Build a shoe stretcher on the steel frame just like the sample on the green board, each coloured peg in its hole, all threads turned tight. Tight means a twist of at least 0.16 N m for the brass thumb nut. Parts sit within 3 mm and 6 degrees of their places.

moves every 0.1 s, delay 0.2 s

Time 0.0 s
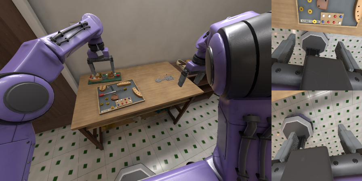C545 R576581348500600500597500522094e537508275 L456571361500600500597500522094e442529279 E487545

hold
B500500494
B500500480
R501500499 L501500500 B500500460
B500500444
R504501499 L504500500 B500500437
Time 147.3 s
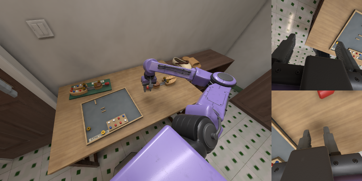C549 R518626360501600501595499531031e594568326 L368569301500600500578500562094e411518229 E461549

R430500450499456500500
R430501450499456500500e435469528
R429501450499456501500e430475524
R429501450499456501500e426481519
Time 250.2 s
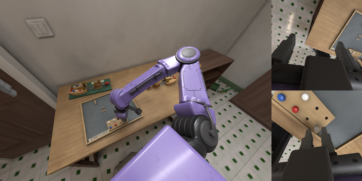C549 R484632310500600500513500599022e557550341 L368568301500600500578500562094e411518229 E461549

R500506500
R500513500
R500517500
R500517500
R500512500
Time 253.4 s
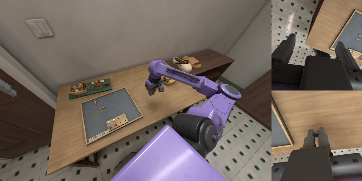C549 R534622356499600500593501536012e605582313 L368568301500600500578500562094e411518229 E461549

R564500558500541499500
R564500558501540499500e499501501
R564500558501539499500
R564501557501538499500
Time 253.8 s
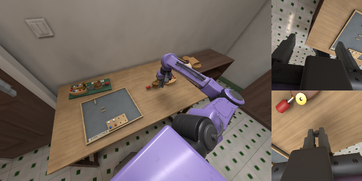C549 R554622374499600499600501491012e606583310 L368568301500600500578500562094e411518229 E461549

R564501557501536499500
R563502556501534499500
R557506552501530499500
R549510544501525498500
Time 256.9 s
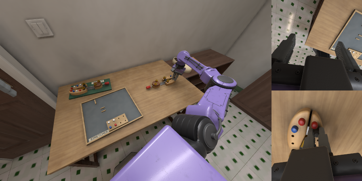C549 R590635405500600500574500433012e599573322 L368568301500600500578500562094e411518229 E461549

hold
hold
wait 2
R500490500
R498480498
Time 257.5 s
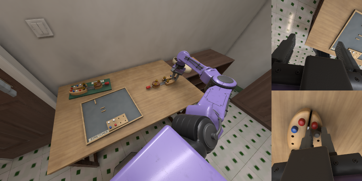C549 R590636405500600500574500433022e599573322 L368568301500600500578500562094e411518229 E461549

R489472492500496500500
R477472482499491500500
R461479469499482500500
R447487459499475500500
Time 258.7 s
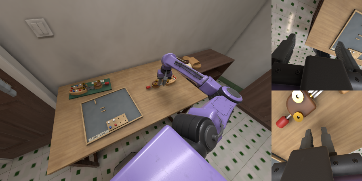C549 R547625373500600501600500508022e605582313 L368568301500600500578500562094e411518229 E461549

R432501446499455500500
R433501447499455501500
R433500446499455501500
R433500446499455501500
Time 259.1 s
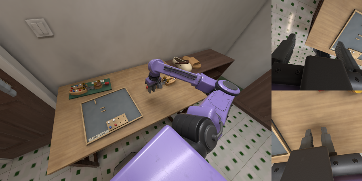C549 R525625356501600501584499555022e600574320 L368568301500600500578500562094e411518229 E461549

R433500446499456500500
R432501447499456500500
R432501446499458501500
R432501446499459501500e424462526
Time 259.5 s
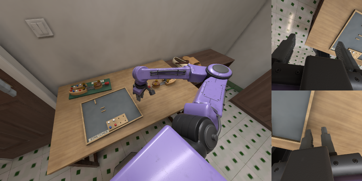C549 R503625339501600501548499588022e585558332 L368568301500600500578500562094e411518229 E461549

R433501446499461501500e419471520
R434502447499463501500e417480514
R439505451499467501500e422489509
R447510457499473501500e432497504
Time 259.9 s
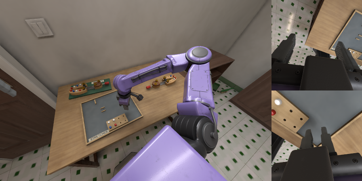C549 R481625323501600501505499600022e559547340 L368568301500600500578500562094e411518229 E461549

R462515468499483501500
R476518480499491502500
R488515490
R495510496
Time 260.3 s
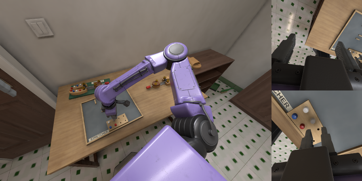C549 R467629312501600501481499598022e540546341 L368568301500600500578500562094e411518229 E461549

hold
hold
hold
hold
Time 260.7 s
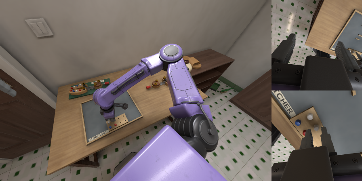C549 R466631311500600500480500598022e538547341 L368568301500600500578500562094e411518229 E461549

hold
R500507499500497500500
R499513499500494499500
R499518499500493499500
R500517500500495500500
R500513500
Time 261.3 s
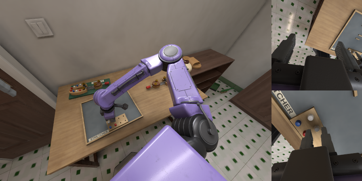C549 R466634310500600500477500597022e537549342 L368568301500600500578500562094e411518229 E461549

R500508500
hold
hold
hold
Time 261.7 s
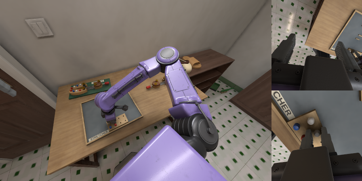C549 R465638310500600500474500596022e536550342 L368568301500600500578500562094e411518229 E461549

R500500500500500500478
hold
hold
hold
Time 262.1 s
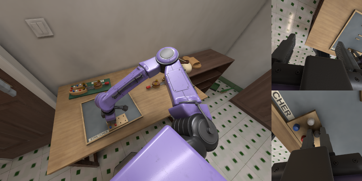C549 R465638310500600500474500596012e536550342 L368568301500600500578500562094e411518229 E461549

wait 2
R501492500e503499500
R502482501e508495500
R510465509e523486498
R521453519e540483497
R536457534e560491497
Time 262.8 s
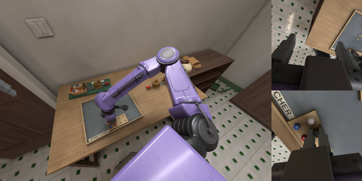C549 R466635310500600500474500596012e539549342 L368568301500600500578500562094e411518229 E461549

R549471546e572503495
R558487554e576517492
R561496557500501499500e577524487
R562499558e572530482
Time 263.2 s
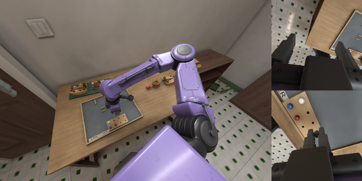C549 R477623321499600500474500596012e560548341 L368568301500600500578500562094e411518229 E461549

R562500557500501498500e567532478
R563501557500501498500e559535475
R563501558
R563501558
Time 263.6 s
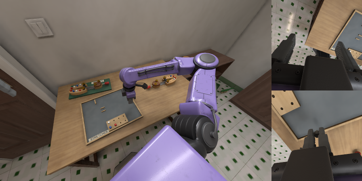C549 R497621340499600500475500597012e583559334 L368568301500600500578500562094e411518229 E461549

R563501558501501499500
R563501558
R563501558501502499500
R563501558
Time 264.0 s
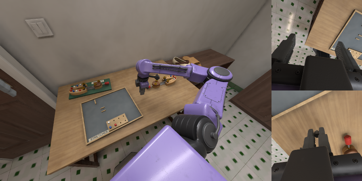C549 R517622358499600500475500597012e596569325 L368568301500600500578500562094e411518229 E461549

R562501558
R562501558500501499500
R563500558
R563500558
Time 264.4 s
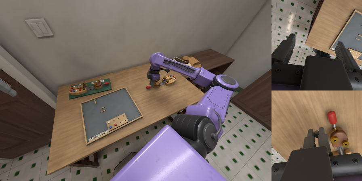C549 R537622377499600500477500597012e600573321 L368568301500600500578500562094e411518229 E461549

R563500558501501499500
R562501558
R562502558
R556506553501501499500
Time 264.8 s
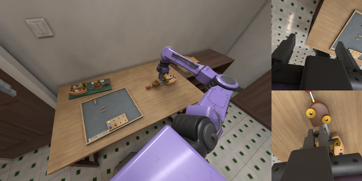C549 R557622396499600499478501597012e597570323 L368568301500600500578500562094e411518229 E461549

R548510545
R534515532
R522517520
R511514510
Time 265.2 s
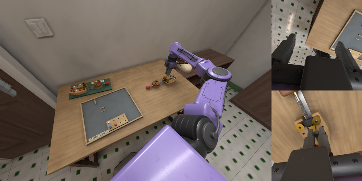C549 R575624412499600498479502598012e589564331 L368568301500600500578500562094e411518229 E461549

R505509505
hold
hold
R500501500
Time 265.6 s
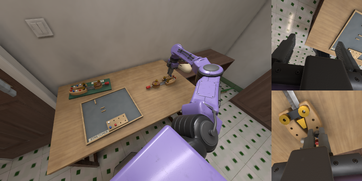C549 R579629416500600499479501598012e586565333 L368568301500600500578500562094e411518229 E461549

hold
hold
hold
R500501499
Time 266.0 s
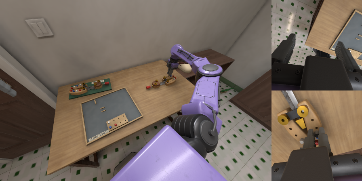C549 R579629416500600500479500598012e586565333 L368568301500600500578500562094e411518229 E461549

R500503499
R500505499
R500506500
R500506500
R500506500
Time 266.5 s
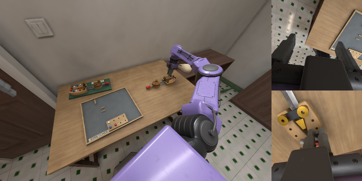C549 R579630415500600500479500598012e586565333 L368568301500600500578500562094e411518229 E461549

R500506500
R500506500
R500506500
R500506499
